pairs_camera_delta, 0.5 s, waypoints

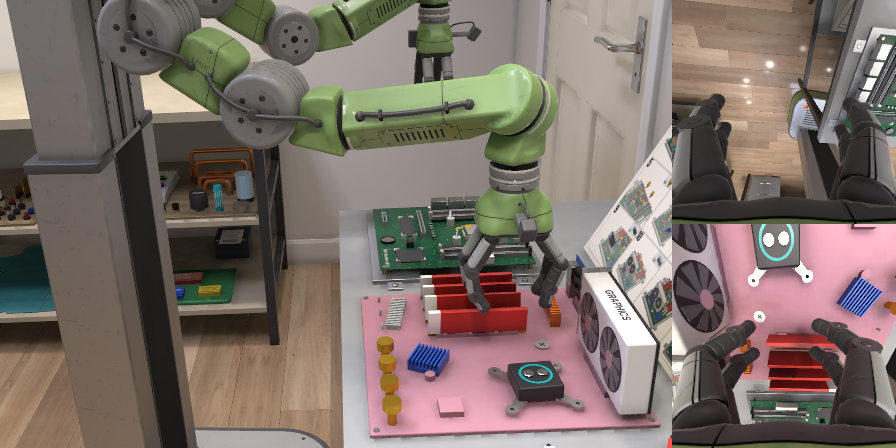R 227 91 1032, 6 92 38, -100 7 -1, 62, tips 18 -39 147, 18 39 147, -18 39 147, -18 -39 147. L 191 -248 1569, 4 91 40, 6 40 -91, 126, tips 18 74 147, 18 -74 147, -18 -74 147, -18 74 147. Base. Camera 588, -4 -91 -41

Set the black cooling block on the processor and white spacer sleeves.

R: position x=+11 y=+46 z=-91 rotation rx=+1.0 ry=-2.5 rz=-1.4 grip=+1 thumb thumb_x=+0 thumb_y=+0 thumb_z=+0 index index_x=+0 index_y=+0 index_z=+0 middle middle_x=+0 middle_y=+0 middle_z=+0 ring ring_x=+0 ring_y=+0 ring_z=+0 | L: position x=+0 y=+0 z=-1 rotation rx=+0.1 ry=+0.0 rz=+0.0 | base forward=+0 left=+0 turn_left=+0.0
